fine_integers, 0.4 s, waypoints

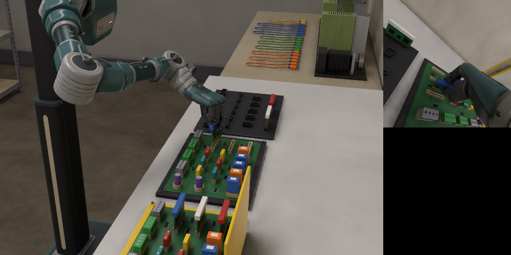R 524 -184 72, 24 -16 -96, 95 -15 27, 0, tips 16 39 124, 24 51 125, 5 52 124, -10 43 56, -22 42 51. Base. Camera 792 -1431 697, -24 87 -44, 96 26 0
52438,-18370,7183,21824,18386,1183,0,1611,3861,12379,2356,5098,12547,470,5178,12368,-1041,4317,5562,-2197,4173,5109,0,0,0

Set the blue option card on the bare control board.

52450,-18361,7876,21822,18394,1171,0,1817,6000,11537,2042,3908,12040,560,4335,11969,-1018,4266,5571,-2142,4127,5168,1,-3,-3
